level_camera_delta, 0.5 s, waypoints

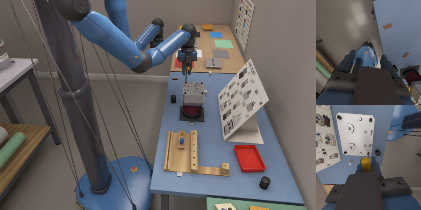R 140 587 1110, 0 100 -1, -99 0 -13, 19. L -13 647 1442, 0 100 0, 82 0 -58, 77. Base. Camera 1650, -2 59 81, 100 3 0

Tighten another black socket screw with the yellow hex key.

R499500500500569501481 L500500500
